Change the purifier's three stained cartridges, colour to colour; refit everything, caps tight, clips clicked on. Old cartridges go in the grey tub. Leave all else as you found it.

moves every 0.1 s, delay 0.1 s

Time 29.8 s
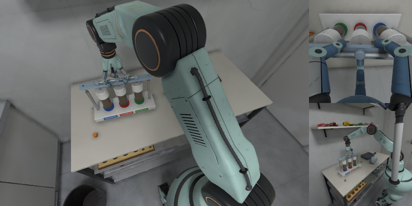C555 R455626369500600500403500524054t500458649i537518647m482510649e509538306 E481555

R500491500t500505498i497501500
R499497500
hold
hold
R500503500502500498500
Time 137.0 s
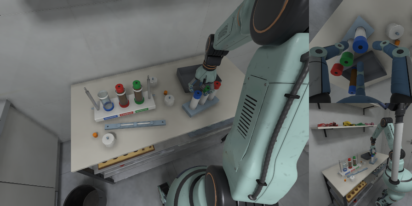C555 R561640366500600500436500577058t500463646i532519646m468518647e553521301 E481555

R501521502
R501523501
R500518500
R500510500
hold
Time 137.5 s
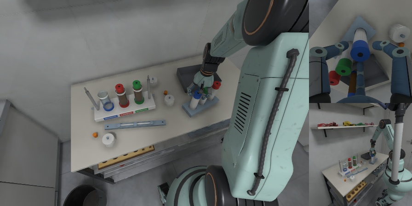C555 R561649367500600500436500577058t500463646i532519646m468518647e553525306 E481555

R500500500
hold
Rt500505500i496497500m504498500
hold
Rm504498500
Rt500504500i496498500m504498500
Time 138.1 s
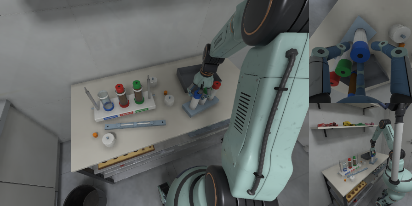C555 R561650367500600500436500577049t500468646i528516646m471516646e553525306 E481555

Rt500504500i496498500m504498500
Rt500504500i496498500m504498500
Rt500504500i496498500m504498500
Rt500504500i496498500m504498500
Rt500499500i500499500m504498500
Rt500502499i498498499m502499499
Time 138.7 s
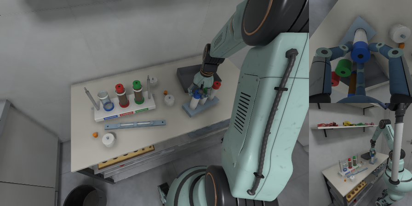C555 R561649367500600500436500577039t500473647i524514647m476514647e553525306 E481555

Rt500506498i493495497m506496497
Rt500508497i490495496m508495496
hold
Rt500507498
hold
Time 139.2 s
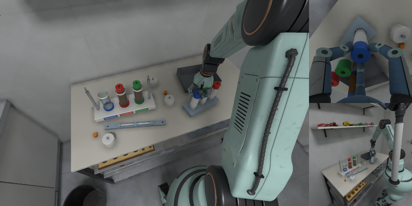C555 R561650367500600500436500577037t500474646i523514646m477513646e553525306 E481555

hold
R500492500
R500483500
R498475500
R492471500500499500500
R476471498500495500500t500508497i490493496m510495496
